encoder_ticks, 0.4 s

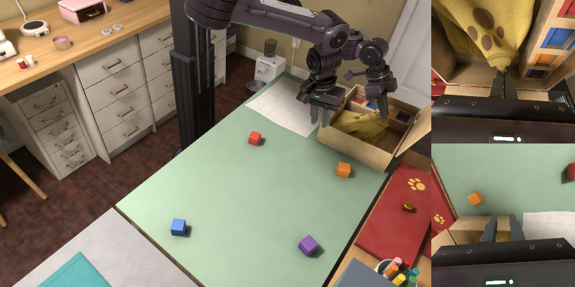R joints 87 36 -108 94 -61 -7 58, 518 -135 157, 14 10 -98, -99 3 -14, 22. L joints 21 -6 -17 73 18 -65 -1, 646 99 104, 48 -1 -88, 2 100 0, 2. Torso joints 854. Base. Camera 712 -846 759, -45 54 -72, 77 63 -1
3042,2459,815,3113,1359,1966,2702,22,2284,1985,1854,2876,2247,1307,2036,2,854,0,0,2048

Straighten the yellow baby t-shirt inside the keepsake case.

3042,2459,815,3114,1359,1966,2703,22,2314,1972,1872,2815,2231,1319,2039,0,854,0,0,2048
